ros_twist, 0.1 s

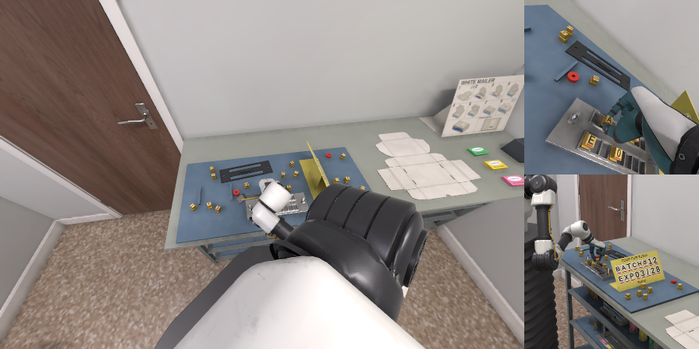R 284 -322 913, 1 0 -100, 78 -63 1, 4, tips 15 33 124, 16 59 126, 7 45 63, -10 42 56, -22 42 51. Base. Head -46 53. Camera 41 -57 1548, 42 -43 -80, -72 -70 0

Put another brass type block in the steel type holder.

twist: {linear: {x: -0.001, y: -0.002, z: -0.005}, angular: {x: 0.00, y: 0.00, z: 0.00}}
gripper: {position: 0.000}
thumb: {thumb_x: -0.005, thumb_y: -0.055, thumb_z: 0.015}
index: {index_x: -0.005, index_y: 0.056, index_z: 0.015}
middle: {middle_x: 0.000, middle_y: 0.000, middle_z: 0.000}
ring: {ring_x: 0.000, ring_y: 0.000, ring_z: 0.000}
little: {little_x: 0.000, little_y: 0.000, little_z: 0.000}
cmd_vel: {linear: {x: 0.000, y: 0.000}, angular: {z: 0.00}}
head: {pan: 0.00, tilt: 0.00}
